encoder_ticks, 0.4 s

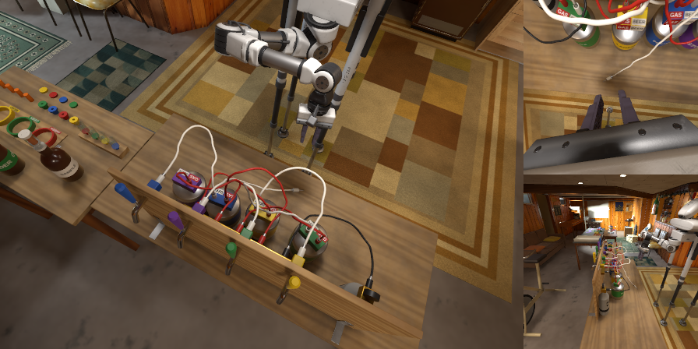R joints 45 104 -71 126 -80 92 66, 624 143 376, 22 6 -97, 31 -95 1, 28. Torso joints 665. Base. Camera 1172 204 1085, -44 -17 -88, -45 89 5
2561,3227,1235,3484,1133,3089,2796,28,665,0,0,2048

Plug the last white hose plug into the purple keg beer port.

2563,3117,1160,3467,1092,3064,2403,28,665,0,0,2048
